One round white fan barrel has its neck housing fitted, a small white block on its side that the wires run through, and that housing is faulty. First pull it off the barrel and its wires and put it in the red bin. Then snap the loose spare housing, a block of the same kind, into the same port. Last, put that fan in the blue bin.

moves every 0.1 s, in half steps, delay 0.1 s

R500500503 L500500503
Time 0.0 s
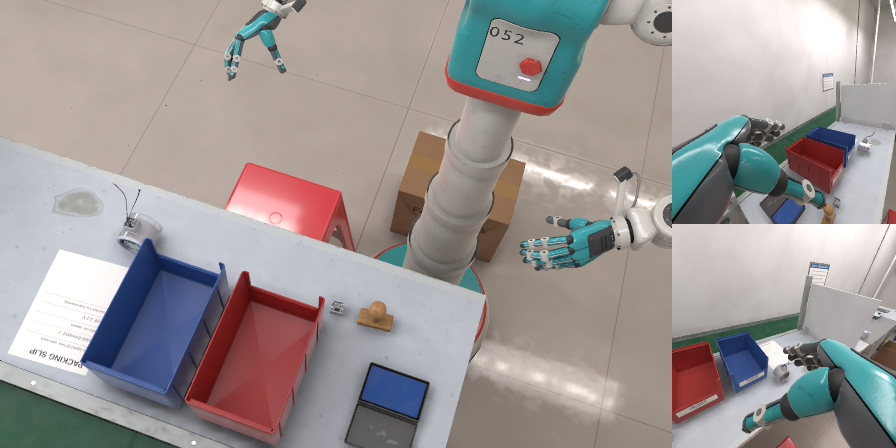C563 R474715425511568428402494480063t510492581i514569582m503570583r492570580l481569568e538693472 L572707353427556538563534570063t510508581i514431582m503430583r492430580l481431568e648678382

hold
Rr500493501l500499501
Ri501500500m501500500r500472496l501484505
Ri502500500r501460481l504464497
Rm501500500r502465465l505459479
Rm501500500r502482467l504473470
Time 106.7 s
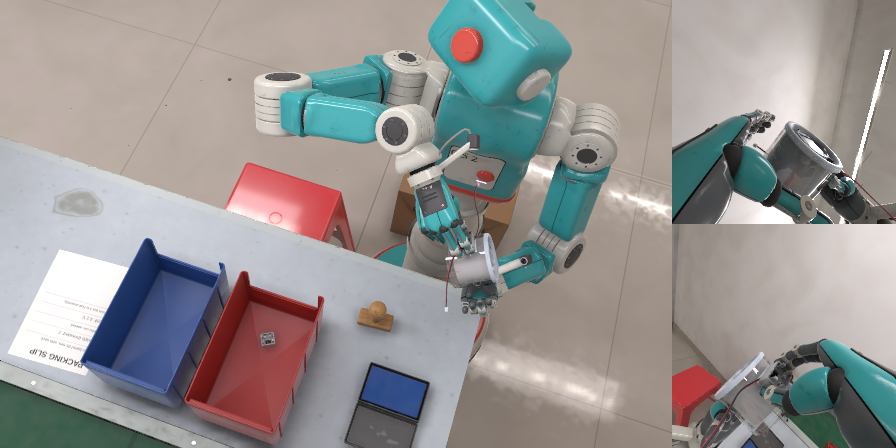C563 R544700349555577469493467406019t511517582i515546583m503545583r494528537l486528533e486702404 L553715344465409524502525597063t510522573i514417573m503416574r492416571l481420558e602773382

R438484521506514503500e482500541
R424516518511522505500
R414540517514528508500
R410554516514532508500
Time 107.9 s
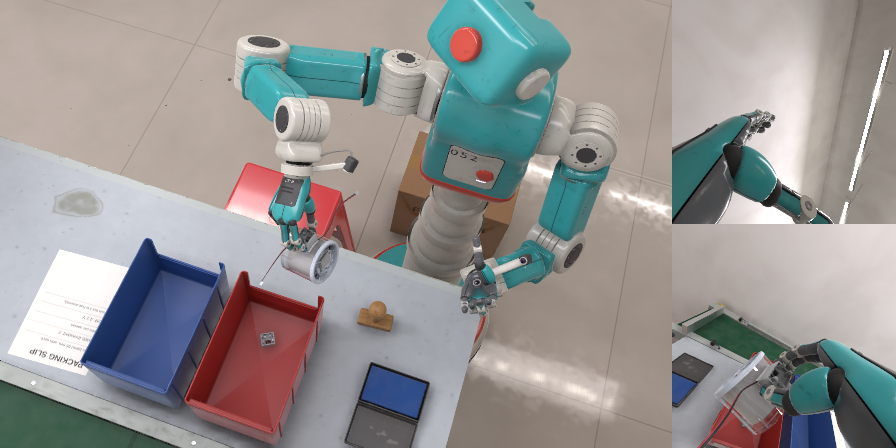C563 R489723357524592468445486418019t511517582i515546583m503545583r494528537l486528533e477717431 L553715344465409524502525597063t510522573i514417573m503416574r492416571l481420558e602773382

R410556513516532510500
R410554513513532510500
R410554513513532510500
R411554514514530508500
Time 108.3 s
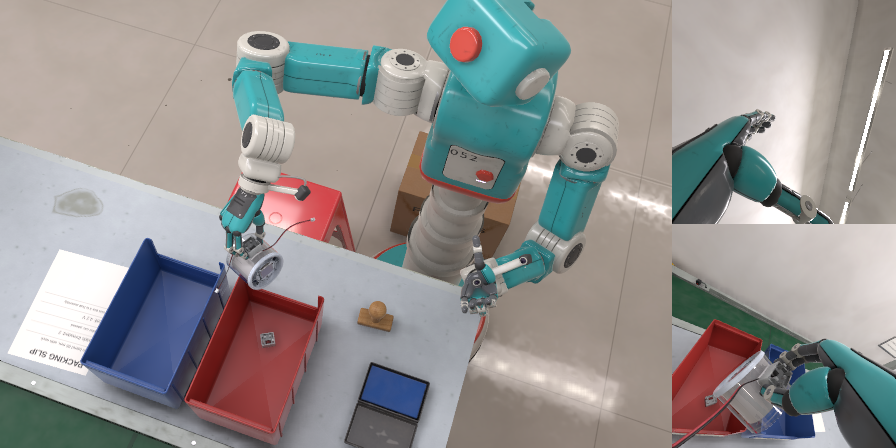C563 R469735360511596474428490431019t511517582i515547583m503545583r494528537l486528533e477719433 L553715344465409524502525597063t510522573i514417573m503416574r492416571l481420558e602773382

R415554513514530508500i500487497
R422548511511528508500
R432540510510524507500
R445534508509520505500
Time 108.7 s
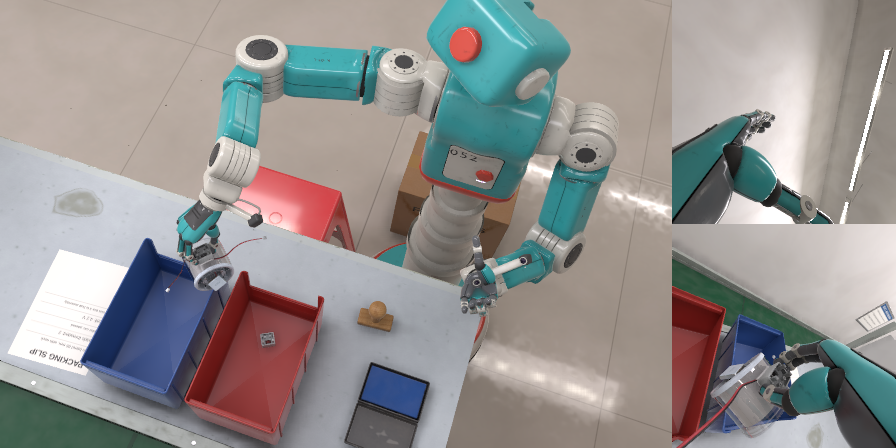C563 R451746362501598482416492447019t512517582i516547583m503545583r494528537l486528533e476721430 L553715344465409524502525597063t510522573i514417573m503416574r492416571l481420558e602773382

R458526506509516505500
R473516505504510504500
R489506503
hold
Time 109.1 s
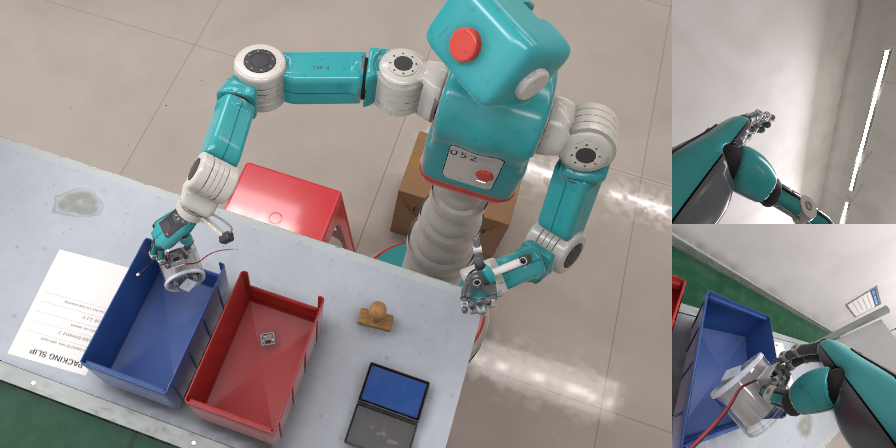C563 R443752363497599487411491455019t512517582i516546583m503545583r494528537l486528533e476722428 L553715344465409524502525597063t510522573i514417573m503416574r492416571l481420558e602773382

hold
hold
hold
hold
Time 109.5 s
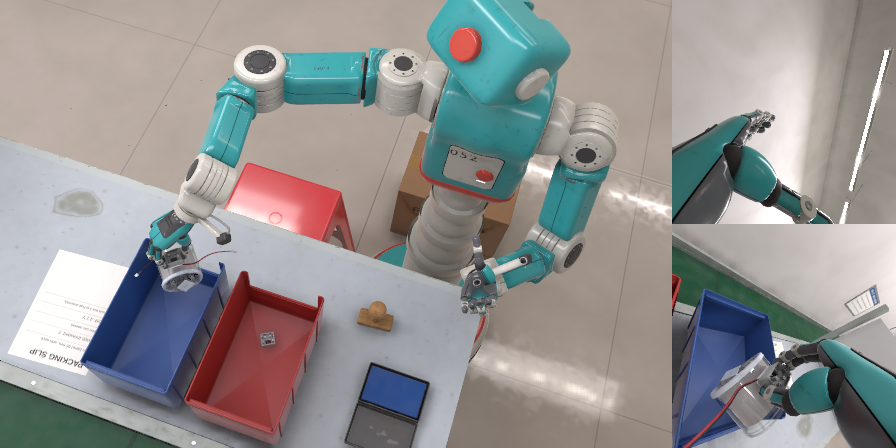C563 R443752363497599487411491455019t512517582i516546583m503545583r494528537l486528533e476722428 L553715344465409524502525597063t510522573i514417573m503416574r492416571l481420558e602773382

R504496501
L504498501
hold
R504498501
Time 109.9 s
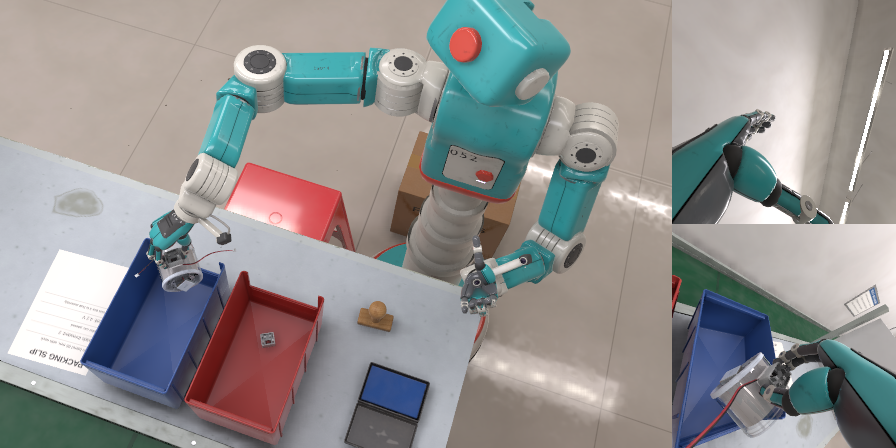C563 R443751363497599487411491455019t512517582i516546583m503545583r494528537l486528533e476722428 L553715344465409524502525597063t510522573i514417573m503416574r492416571l481420558e602773382

hold
hold
hold
hold
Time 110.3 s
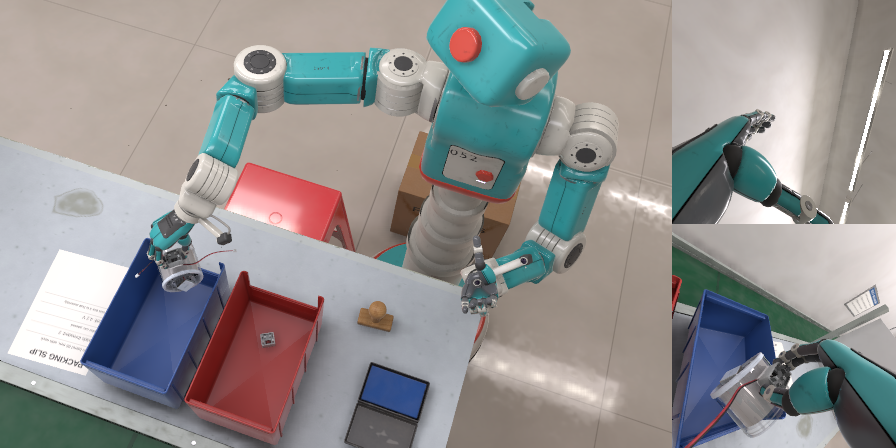C563 R443751363497599487411491455019t512517582i516546583m503545583r494528537l486528533e476722428 L553714344465409524502525597063t510522573i514417573m503416574r492416571l481420558e602773382

hold
R500522500e498500493
R497548497e498504487
R496566496
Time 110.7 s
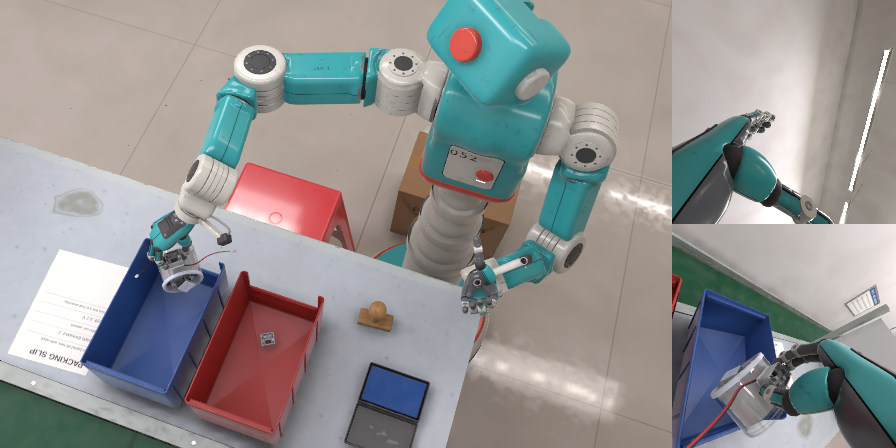C563 R443753363497599487411491455019t512517582i516546583m503545583r494528537l486528533e476722428 L553714344465409524502525597063t510522573i514417573m503416574r492416571l481420558e602773382

R496572496
R493574496
R493576496
R494574497
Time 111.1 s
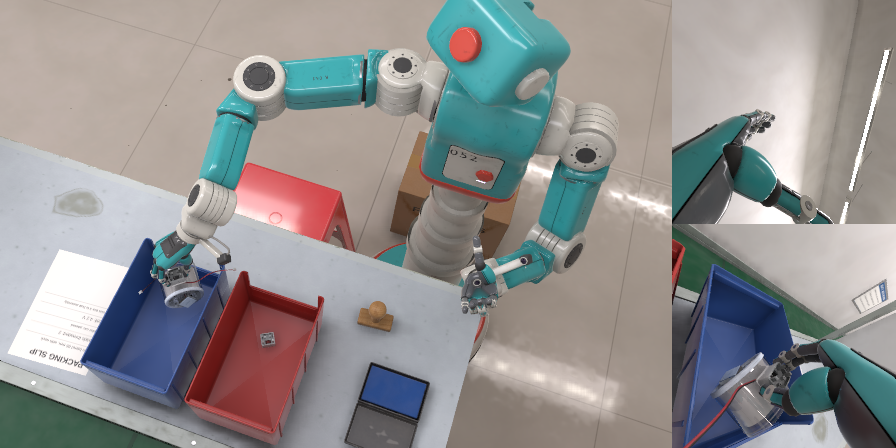C563 R441768361497599487411491455019t512517582i516546583m503545583r494528537l486528533e476725425 L553714344465409524502525597063t510522573i514417573m503416574r492416571l481420558e602773382

R496568496
R497556497
R499544499
R500524500
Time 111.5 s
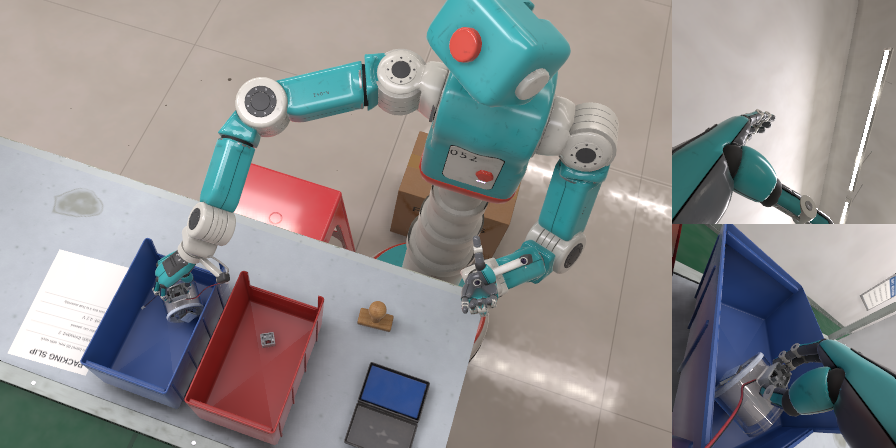C563 R439783360497599487411491455019t511517582i516546583m503545583r494528537l486528533e477730419 L553714344465409524502525597063t510522573i514417573m503416574r492416571l481420558e602773382

hold
hold
hold
hold
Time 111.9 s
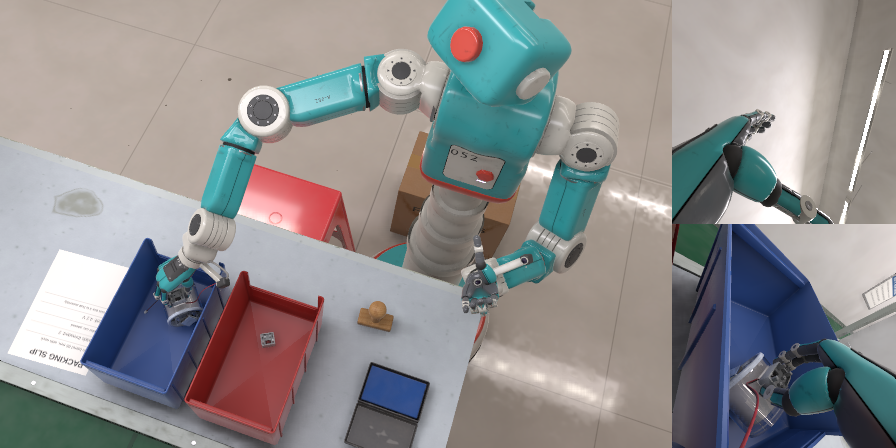C563 R439786360497599487411491455019t511517582i516546583m503545583r494528537l486528533e478732417 L553714344465409524502525597063t510522573i514417573m503416574r492416571l481420558e602773382

hold
hold
hold
hold
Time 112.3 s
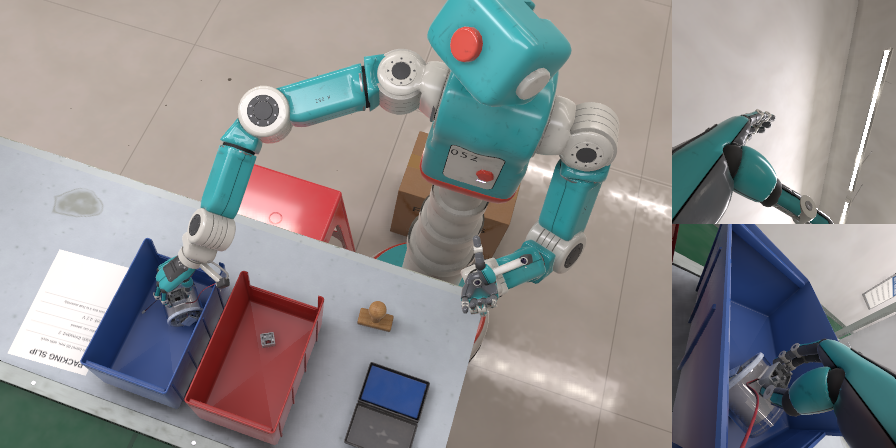C563 R439786360497599487411491455019t511517582i516546583m503545583r494528537l486528533e478732417 L553714344465409524502525597063t510522573i514417573m503416574r492416571l481420558e602773382

hold
hold
hold
hold
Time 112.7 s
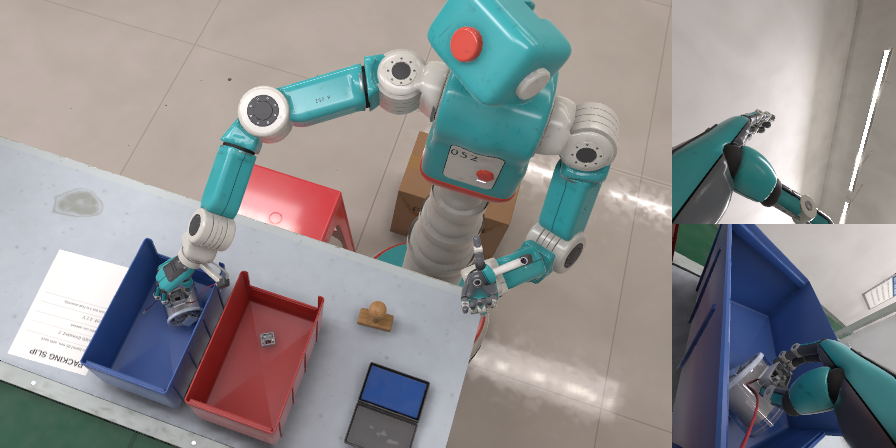C563 R439786360497599487411491455019t511517582i516546583m503545583r494528537l486528533e478732417 L553714344465409524502525597063t510522573i514417573m503416574r492416571l481420558e602773382

R504498501
hold
hold
hold
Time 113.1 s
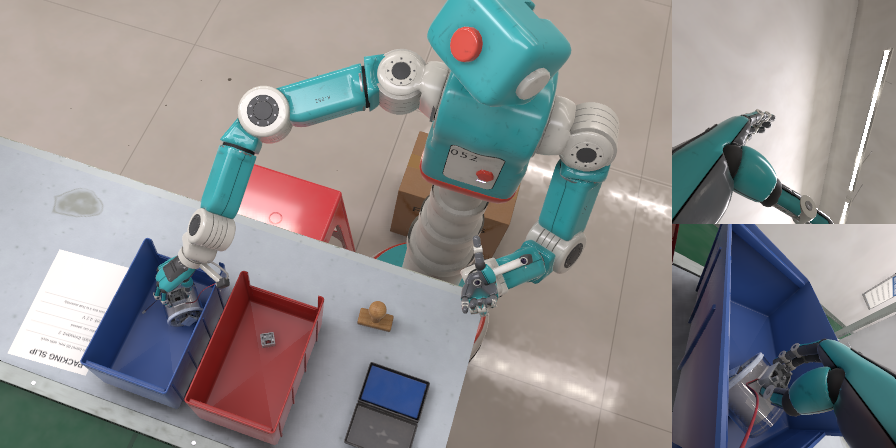C563 R438786360497599487411491455019t511517582i516546583m503545583r494528537l486528533e478732417 L553714344465409524502525597063t510522573i514417573m503416574r492416571l481420558e602773382

hold
Rt501521492i498489497m500490496r499500501
Rt499509497i499497499m501499499r500499503l501499501
Rt499492500i500509500m501510500r500498506l500499503
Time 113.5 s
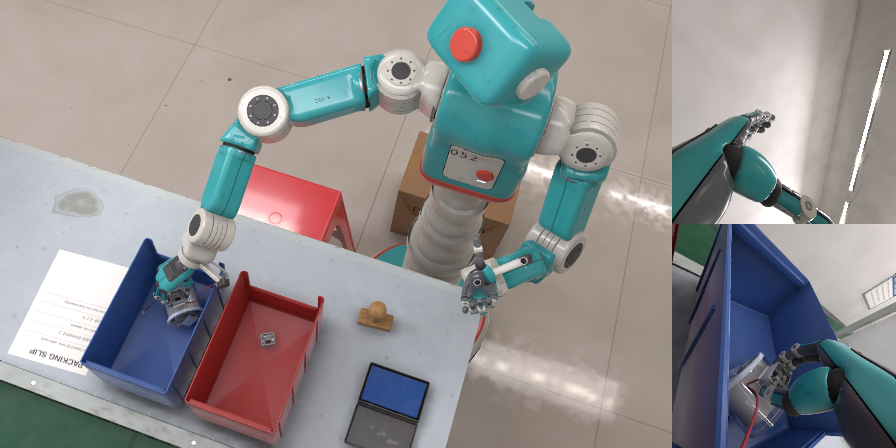C563 R439786360497599487411491455019t511517582i515547583m504546583r493528538l486527534e478732417 L553714344465409524502525597063t510522573i514417573m503416574r492416571l481420558e602773382

Rt499485500i500513500m501514500r500499504l500499505
Rt499483500i500513499m500514500
Rt499489500i500507500m500508500r500500502l500499503
R503496503i500502500m500502500
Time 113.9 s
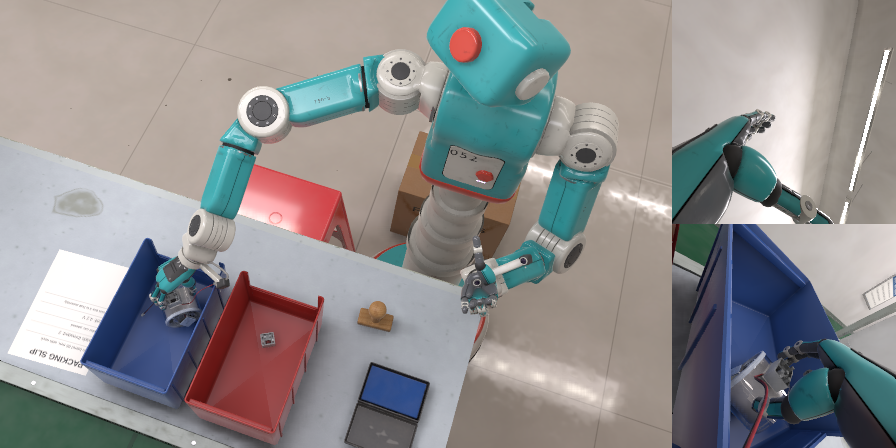C563 R439786360497599487411491455048t510502582i515560583m504560583r493527542l486526538e478732417 L553714344465409524502525597063t510522573i514417573m503416574r492416571l481420558e602773382

Rt500500499
Rt500501500r500500501
hold
R506488503
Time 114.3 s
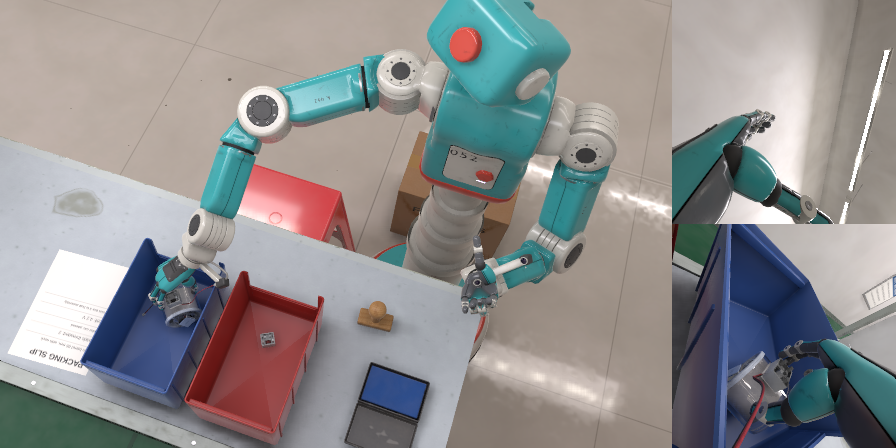C563 R438786360497599487411491455048t510502582i515560583m504560583r494527543l486525539e478732417 L553714344465409524502525597063t510522573i514417573m503416574r492416571l481420558e602773382

R509470505
R510446507
R513426507
R514414508
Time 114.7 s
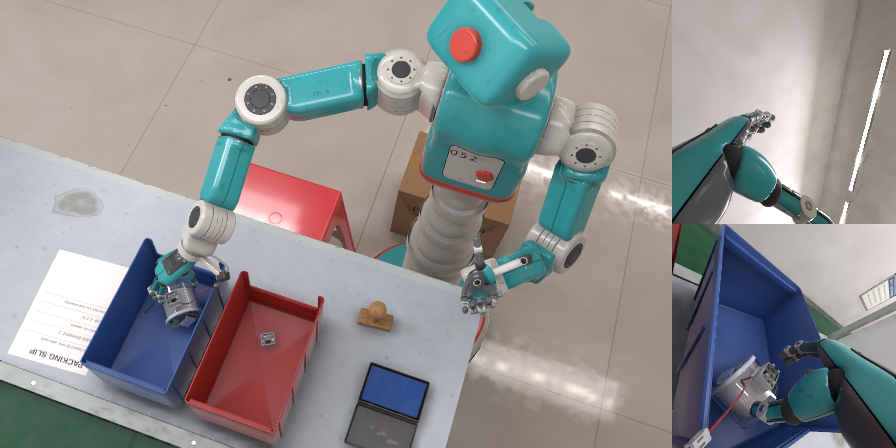C563 R440776360497599487411491455048t510502582i515560583m504560583r494527544l486525539e477728422 L553714344465409524502525597063t510522573i514417573m503416574r492416571l481420558e602773382

R516412510
R514414508
R513424507
R511436505
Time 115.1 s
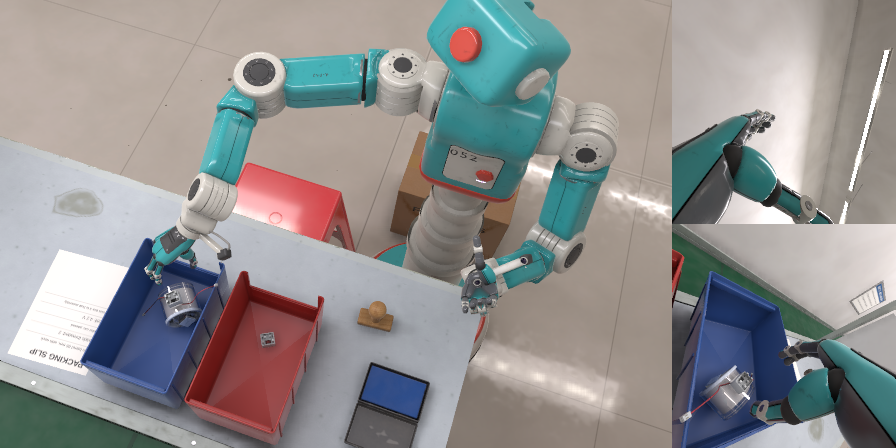C563 R442759362497599487411491455048t510502582i515560583m504560583r494527544l486525539e476723427 L553714344465409524502525597063t510522573i514417573m503416574r492416571l481420558e602773382

R509448505
R507462504
hold
hold
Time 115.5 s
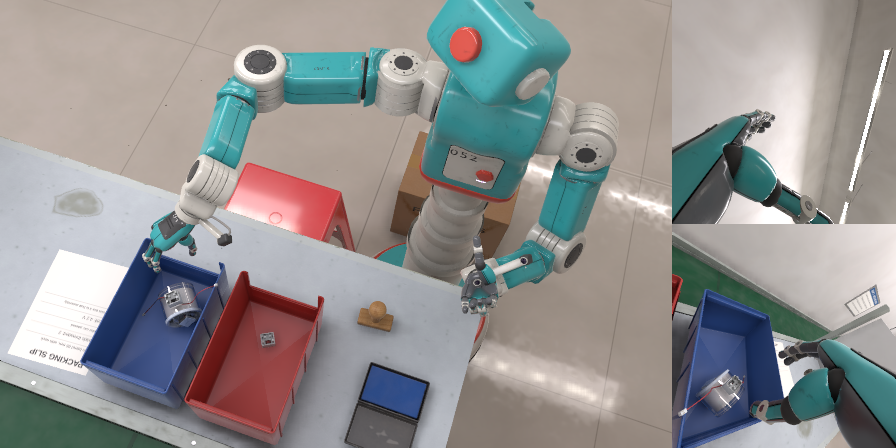C563 R443751363497599487411491455048t510502582i515560583m504560583r494527544l486525539e476721428 L553714344465409524502525597063t510522573i514417573m503416574r492416571l481420558e602773382

R503498503
hold
hold
hold
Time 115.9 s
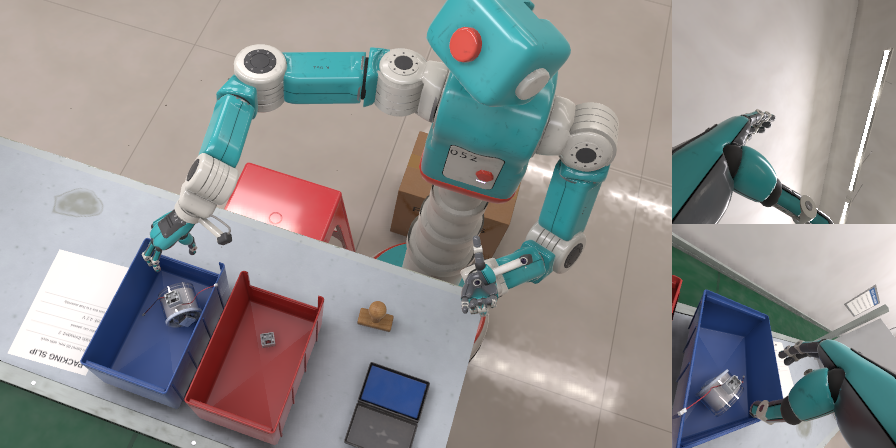C563 R443751363497599487411491455048t510502582i515560583m504560583r494527544l486525539e476721428 L553714344465409524502525597063t510522573i514417573m503416574r492416571l481420558e602773382

hold
hold
hold
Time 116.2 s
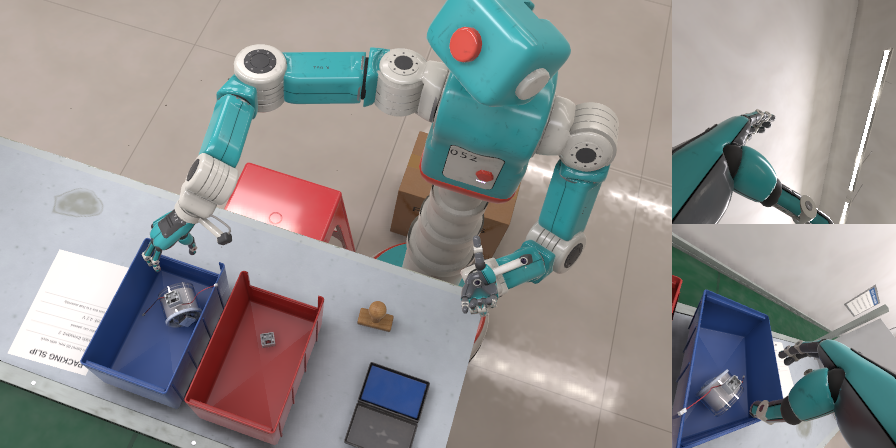C563 R443751363497599487411491455048t510502582i515560583m504560583r494527544l486525539e476721428 L553714344465409524502525597063t510522573i514417573m503416574r492416571l481420558e602773382

hold
hold
hold
hold
hold
hold
hold
hold
hold
hold
R504498501
done
